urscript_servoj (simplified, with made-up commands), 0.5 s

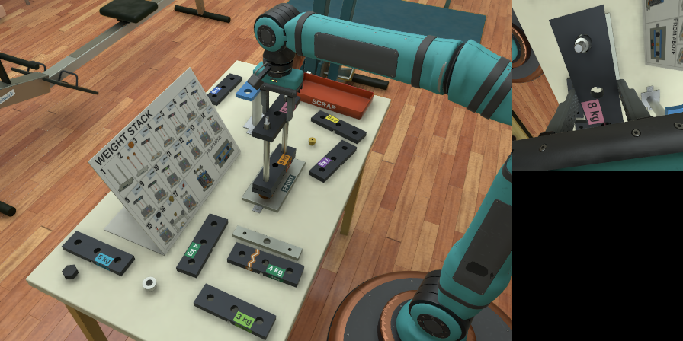R joints -32 -5 101 -1 85 78, 517 283 251, -1 -2 -100, 72 70 -2, 54. Base. Camera -282 629 914, 67 -24 -71, -34 -94 0
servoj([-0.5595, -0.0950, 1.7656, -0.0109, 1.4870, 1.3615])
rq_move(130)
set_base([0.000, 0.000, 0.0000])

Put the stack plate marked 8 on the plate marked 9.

servoj([-0.5635, -0.0561, 1.8780, -0.0198, 1.4009, 1.3677])
rq_move(144)
